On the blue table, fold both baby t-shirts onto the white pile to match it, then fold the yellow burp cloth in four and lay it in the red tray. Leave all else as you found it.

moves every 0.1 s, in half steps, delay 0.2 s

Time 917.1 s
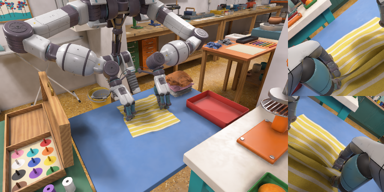C530 R476639442500600499551499414008t521545652i529573654m506574654e354538467 L519638463500600500460500592001t522449651i530429653m506426653e590575570

Rt502519493i499487496m500493497 L500504500m500505498
R497506500t502514495i500491497m500495498 L500506500t502485494
Rt501510497i500494498m500497499 Lt501486495i499510497m500504499
Rt501511496i500493497 Lt502483493i499512496m501505498
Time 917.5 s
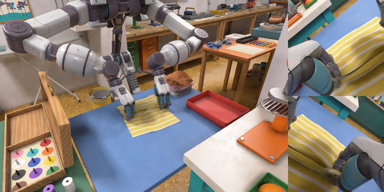C530 R476639442500600499551499414001t521549652i529570653m506571653e354538467 L519638463500600500460500592000t522448650i530429653m506429652e590575570

R500506500t502518493i500488496m501494498 Lt503475489i499517494m501507497
Li499517493m501508497
Rt502518493 L501504498m500507497
R500508500t503523491i499485494m500493497 L501506498t503474488i499518493m500508497
Rt504530487i499481492m500491496 Lt503473487i500519492
R500506500t504531486i499480491m500490495
Li499520492m500508496
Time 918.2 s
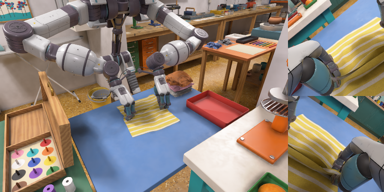C530 R475639442500600499551499414000t522549652i530569654m506570653e354538467 L519638463500600499460500592000t522448651i529429653m506430653e590576570

Lt503472487
L500504500
hold
Ri496480491 Lm501508496
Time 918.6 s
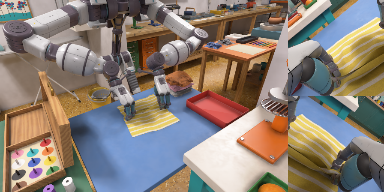C530 R475639442500600499551499414000t523549652i533569654m505570653e354538467 L519638463500600499460500592000t521447651i529429653m505431653e590576570

hold
Rt504531486
Ri500479491
hold
hold
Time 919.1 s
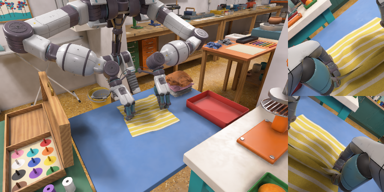C530 R476639442501600499552499414000t520550652i527570654m505570653e354538467 L519638463500600499460500592000t521447651i529428653m505431653e590576570

Rt506531486m501490496
Rt505527488i502480492m501491496 Lt503478491i501517494m501506498
Rt503514495i502488496m501496498 Lt502484494i501513496m501504499
Rt502498501i502500500m501502501 Lt502486495i500511496
R498508499t501493501i501504501m500504501 Lt500496498i499505498m500501499
Rt501493501i501504501m500504501 Lt499506501i499500500m500498500
R500506500i501503501m500503501 Lt499507502i500500501m500498501
Rt500491501i501507501m500506501 Lt499512502i500496501m500495501
R500506500t500491501i501507501m500506501 Lt499512502i501494501m500495501
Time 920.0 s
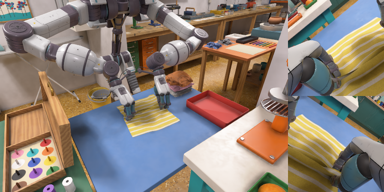C530 R475639442500600499551499414005t521545652i529571654m506572654e354538467 L519637463500600499460500592001t522450652i529429654m506429653e590576570

Rt500492501i501507501m500506501 Lt500512502i501493501
Rt500493501i501506501m500505501 Li500496500
Rt500493501i500507500m500506500 L500506500t500510501i500494500m500495500
R498506499 L500506500t500510500i500495500m500497500
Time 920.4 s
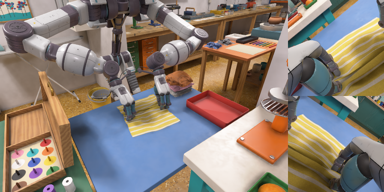C530 R475639442500600499551499414018t521538653i530577655m506577654e354538467 L519637463500600500460500592015t521459653i530424655m506425654e590575570

Rt501495501 L500504500i500498500
Rt501500500i499500500 Li500501500
R499504502t501511497i499492498m500496499 Lt501494499i500503499m500501499
Rt502522494i499485496m500492498 Lt502483497i500508498m500504499
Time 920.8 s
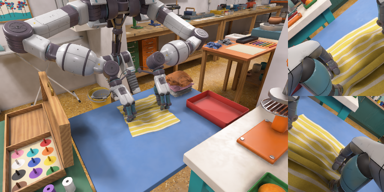C530 R475639442500600499551499414026t521535653i530583655m506582654e354538467 L519637463500600500460500592026t521467653i530420654m506421654e590575570

Rt503530489i500480493m500489496 Lt503473493i499513496m500507497
R501504498t502521492i500486495m500492497 L501504498t503472491i499515495m500508497
R500504500t501511496i500492498m500496499 Lt501484495i500509497
R500504500t500506498i500495499m500499500 L500502500t500494498i500504499m500501500
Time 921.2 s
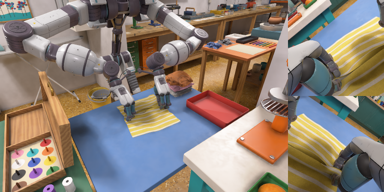C530 R475640442500600499551499414002t523551649i529572652m506575652e354538467 L519638463500600500460500592006t523453650i530428652m506425653e590576570

R500506500t500502500i500497500m500499501 Lt500499500i500502500m500500501
Rt500500501i500499500m500500501 L500504500t499502501i500501500
Rt499497502i500500501 Lt499504502i500500501m500500501
Rt499497502i500501501m500501501 L500506500t499504502i500499501m500499501
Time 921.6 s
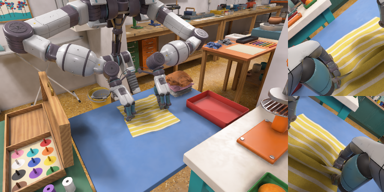C530 R475640442500600499551499414002t523550650i530571653m506574653e354539467 L519638463500600500460500592001t523450650i530429653m506428653e590576570

R499506502t499496501i500502501 Lt499504502i500498501
Rt499496501 Lt499504501
R500506500t499495501i500503501m500501501 L500506500t499505501i500497501
Rt499492501i500505501m500504501 Lt499509501i500494501m500496501
Rt499489502i500508501m500506501 Lt500512502i500492501m500493501
Rt500489502i500508501m500507501 Lt500511502i500492501m500492501
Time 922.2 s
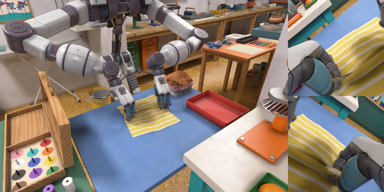C530 R475639442500600499551499414005t522547651i530572653m506574653e354539467 L519638463500600500460500592004t522452651i530428653m506427653e590576570

R498506499t500490501i500508501m500506501 Lt500510502i500493501m500493501
R498506499t500490501m500504501 Lt500509501i500495501m500495501
Rt500491501i500504501m500503501 Lt500509501i500496501
Rt500493501i500503501m500503501
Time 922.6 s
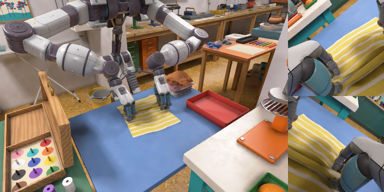C530 R475639442500600499551499414020t521539652i530580654m506580654e354539467 L519637463500600500460500592019t521460653i530421654m506420654e590576570

Rt501492501i500505501m500505501 L500506500t500509501i501494501m500495501
R500506500t501494501m500504501 Lt500506501i501495501m500497501
Rt501492500i500507500m500507500 L501506498t500509500i501492500m500493500
Rt501493500i500506500m500506500 Li500492500
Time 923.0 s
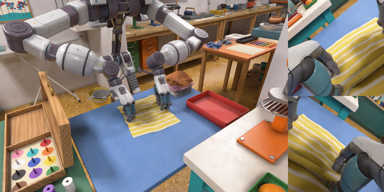C530 R475639442500600499551499414030t521532653i530583655m506583655e354538467 L519637463500600500460500592029t521467653i530418655m506417655e590576570

R498506499 L501504498t500508500m500494500
Rt500494501i500505500m500505501 Lt500507501i500493501
Lt500507501i500493501m500498500
Rt500496500i500505499m500505500 L502504501i500493500
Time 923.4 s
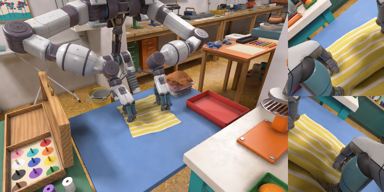C530 R475639442500600499551499414042t522526653i530589655m506589654e354538467 L519637463500600500460500592040t521473653i530413654m506411654e590576570

Rt500496500i500501500m500505500 Lt500503500i500493500m500499500
Rt500496500m500505500 Lm500499500
Rt500494500i500500501m500506500 Lt500504500i500494500m500497500
Ri500501500 Li500496500
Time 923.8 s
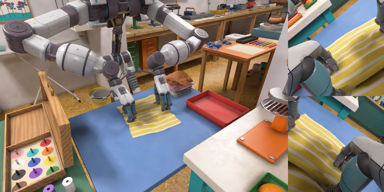C530 R475639442500600499551499414050t522523653i530594654m506593654e354538467 L519637463500600500460500592050t522478654i530406655m506409654e590576570

Rt500493500i500504500m500506500 Lt500505500i500494500m500496500
Rt500496500m500503500 Li499497500
Rt500493500i500507500m500505500 L501506498t500506499i499495500m500495500
Rt500496500m500503500 Lt500504499i500497500
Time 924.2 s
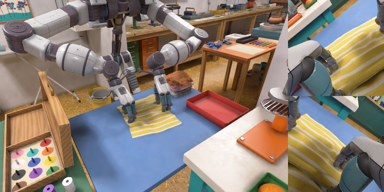C530 R475639442500600499551499414058t521518653i530594655m506599654e354538467 L519637463500600500460500592057t521481653i530402655m506406655e590576570

Rt500493499i500508499m500506500 L500504500t500506499i500495500m500493500
Rm500504500 Lt500501500
Rt500493499i500507499m500506500 Lt500501501i500494500m500492500
R500506500t500496500i500501500 Lt500498501i500497500m500495500
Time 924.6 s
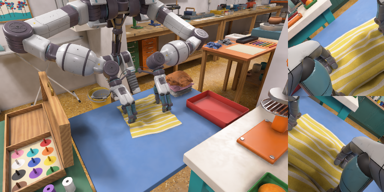C530 R475639442500600499551499414068t521513653i530601655m506603654e354538467 L519637463500600499460501592066t521487653i529398654m506401654e590576570

Rt500495501i500502501m500507501 L501506498t500502501i500494500m500492500
Ri500500501 Lt500501500i500497500m500495500
Rt501495501i500503501m500508501 L500504500t500505500i501494500m500493500
Ri500502500 Lt500506500m500495500
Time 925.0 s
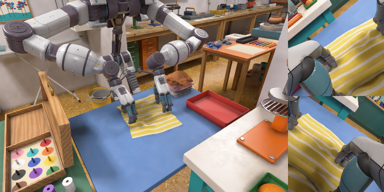C530 R475639442500600499551499414079t521507653i530606654m506607654e354539467 L519637463500600499460501592073t521487653i529393654m506394654e590576570

Lt500507500
Rt500505500i500497500m500499500 L501506498
Rt501515500i500491500m500494500 Lm500499500
Rt501526499i500484500m500491500 Lt500497500i500502500m500501500
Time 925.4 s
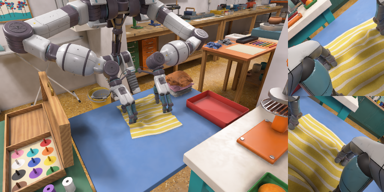C530 R475639442500600499551499414086t521504654i530609655m506612654e354539467 L519637463500600499460500592081t521491654i530390655m506388654e590576570

Rt501527498i500485499m500489499 Lt501491499i500506500m500503500
Rt501517498i500489499m500490499 Lt501484499i499510500m500505500
Ri500493499m500490500 Lt501486499i499510500m500506500
Rt500499500m500492500 Lt500493500i500508500m500506500
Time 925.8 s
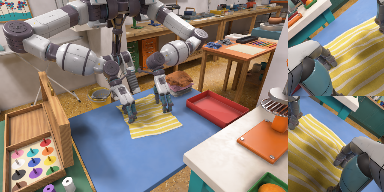C530 R475639443500600499551500414054t522524653i530595655m506603654e354538467 L519637463500600499460500592079t521489653i530391654m506389654e590576570

Rm500494501 Lt500497500i500506500m500506500
Ri500498500m500496500 Li500505500m500505500
Rt500497501 Lt499500500
Lm500503500
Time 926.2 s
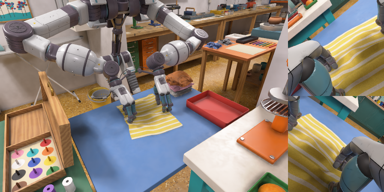C530 R475639442500600499551499414039t522531652i530588654m506593654e354539467 L519637462500600499460501592058t522477653i530399654m506396654e590576570

Rm500498501 Lt499501500
Rt499497501i500500501m500499501
R500502500t499493501i500504501m500503501 L500504500t500504500i501500500m500499500
R500500500t499496501i500503501m500501501 L500500500i500501500m500501500
R498498499t500493500i500507500m500504500 L500496500t500509500i500497500m500497500
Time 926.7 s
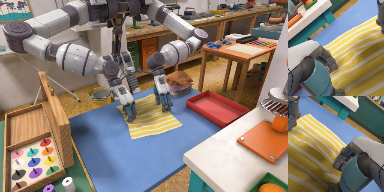C530 R475639442500600499551499414039t522529653i530587654m506590654e354539467 L519637462500600499460501592055t522477653i529401654m506401654e590576570

R498496499t500498500i500502500m500501500 L500494500t500504500i500499500m500501500
R500492500t500496500i500504500m500504500 L500492500t500506500i500496500m500497500
R499492502t500499500i500501500m500501500 L500492500t500501500i500499500m500500501
R500492500t500496500i500504500m500504500 L500492500t500505500i500496500m500496500
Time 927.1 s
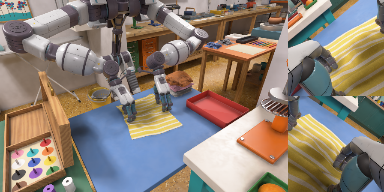C530 R475638442500600499551499414049t521523653i530593655m506593654e353538467 L519636462500600500460500592064t522484653i530400654m506400654e590576570

R500492500t500499500i500501500m500501500 L500492500t500501500i500499500m500499500
R500492500t500497500i500503500m500503500 L500492500t500502500i500499500m500498500
R500492500t500499500i500501500m500501500 L500492500t500499500i500502500m500501500
R501492498 L501492498
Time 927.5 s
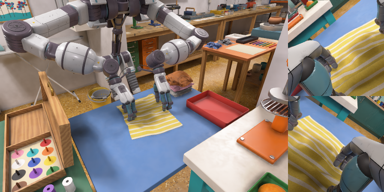C530 R475636442500600499551499414055t521520653i530595655m506596655e353538468 L519634462500600500460500592070t521487653i530397654m506397654e591575570

R501492498t500501500i500499500m500498500 L501492498t500498500
R500492500 L501494498t500497500i500501500
R500492500i500498500 L501494498t500491500i500505500m500503500
R501492498t501502500 L501492498t500498500i500503500
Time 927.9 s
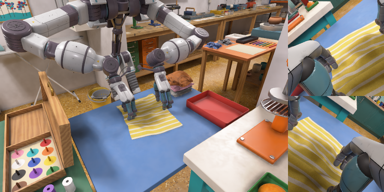C530 R475635442500600499551499414055t521520653i530596655m506596655e353537468 L520633462500600500460500592067t522486653i530398654m506398654e591574570

R501492498t501508499i500495499m500498499 L501492498t500495500i500503500
R501494498t500502500i500497500m500497500 L502494497t501485498i500510499m500506499
R501496498t500504500i500495500m500495500 L503496495t500498500i500503500m500502500
Rt500502501 Lt500499500i500504500m500505500
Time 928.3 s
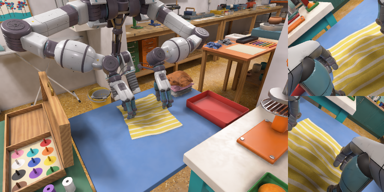C530 R476633442500600499551499414048t522524653i530592654m506594654e352536468 L520631462500600500460500592058t522480653i530402654m506400654e591573569

Ri500497500m500496500 Lt499501501i500503500m500504500
Rt500509499i500493499m500497499 Li500504500m500505500
Rt499500500i500499500m500499500 Lm500505500
Rt500499500 Lt500493499i500505500m500503500
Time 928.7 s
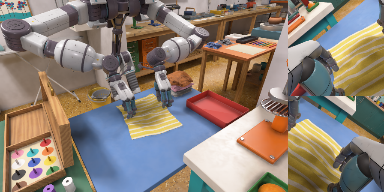C530 R476633442500600499551499414041t522527653i530589654m506589654e352536468 L520631461500600500460500592047t522475653i530409654m506406654e591573569

Rm500500501 L499500502t500501500i500500501m500500501
R497498508t500499500 L498498510t500501500i500499500m500500501e503494502
R493496517m500499500 L493496520t500497500i500502500m500503500e507494507
R487494525 L491494530t500501501i500501500m500502500e507500510
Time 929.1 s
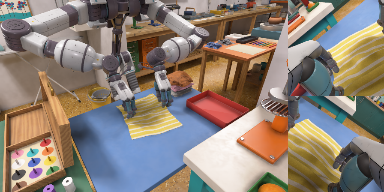C530 R476633442500600499551499414040t522528653i530588654m506589655e352536468 L520631462500600500460500592041t521472653i530412655m506409655e591573569

R483496532502502501500 L487496540t500499500i500502500m500502499e507504515
R480496535t500501500 L483496544i500499500m500501500e508506516
R479494537 L482494546i501500500e506504516
R478500541 L480500549503498500500m500501500e504510515
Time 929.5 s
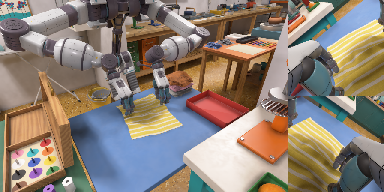C530 R473631448500600500551500414039t521528653i530588654m506588654e350536469 L518629468500600499460500592039t521472653i530413655m506412654e593573572

R480498539 L478498548e502508514
R478504541 L477504550502498501500e501512513
R478504541500498500500 L479502547500496500500i499500500e501512513
R481506538 L479504544e498512510
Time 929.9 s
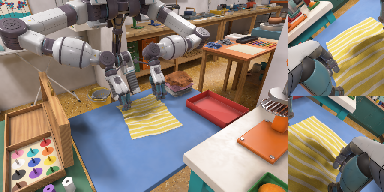C530 R468631456500600500551500414039t522529653i530588654m506588654e345535472 L513629479500600500459500591038t521471653i530413655m506413654e594575575

R481506533 L480506539e497512508
R485508528502498501500 L483508532503498500500e497512505
R488508521 L487508525e495510504
R494504513 L494502513500498500500
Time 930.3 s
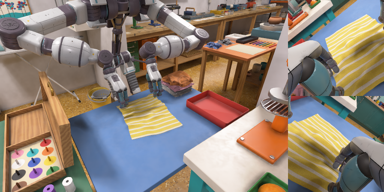C530 R464632464500600500551500414039t522529653i530588654m506588654e341536475 L509630488500600500458500591038t521471653i530413655m506413654e594577578

L498502506
hold
hold
R502504497 L500504500
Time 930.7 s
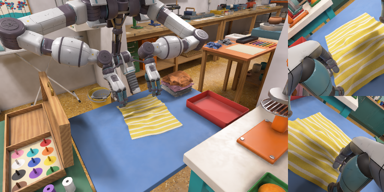C530 R463633466500600500552500415039t522529653i530588654m506588654e340536476 L508631491500600500457500590038t521471653i529413655m506413654e593579579

R504508498 L500510500
R505512496498500499500 L500514500
R505514496 L500516500
R505516496 L502516501498500499500
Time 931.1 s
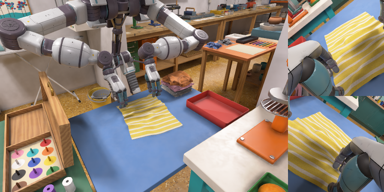C530 R463634466500600500552500415039t522529653i530588654m506588654e341536476 L508632491500600500457500590038t521471653i529413655m506413654e593579579

R505516496498500499500 L502516501
R505514496 L502516501
R504510498 L500512500500500497500
R501506498 L500506500
